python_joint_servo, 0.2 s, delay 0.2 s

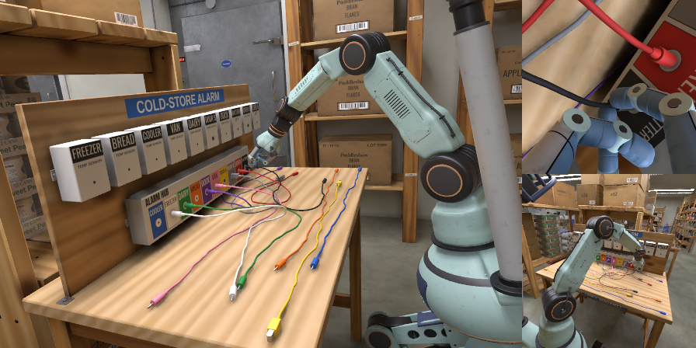R joints 30 20 91 44 33 -60, 597 -243 67, 58 1 -82, 82 1 58, 16, tips 0 27 101, 10 4 141, -9 3 141. Torso joints 81. Base. Camera 103 909 371, 37 -89 -26, -93 -36 -8
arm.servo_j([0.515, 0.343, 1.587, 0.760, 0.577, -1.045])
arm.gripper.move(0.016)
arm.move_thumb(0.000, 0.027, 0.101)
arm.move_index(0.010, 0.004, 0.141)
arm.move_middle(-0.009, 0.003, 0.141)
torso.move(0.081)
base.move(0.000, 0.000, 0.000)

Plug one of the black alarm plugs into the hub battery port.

arm.servo_j([0.490, 0.402, 1.475, 0.688, 0.601, -0.948])
arm.gripper.move(0.015)
arm.move_thumb(0.000, 0.028, 0.100)
arm.move_index(0.009, 0.006, 0.142)
arm.move_middle(-0.008, 0.006, 0.142)
